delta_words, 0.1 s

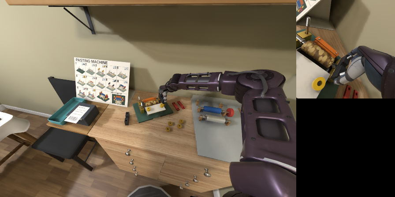R 94 442 492, -1 100 0, -34 0 94, 49, tips 13 -3 104, 12 81 105, 5 37 55, -8 34 50, -18 33 45. Base. Camera 525, 0 68 73, 100 0 0

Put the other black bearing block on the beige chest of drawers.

R up 15 close 15t500518501i501482501m500500499r500500499l500500499 B500500500
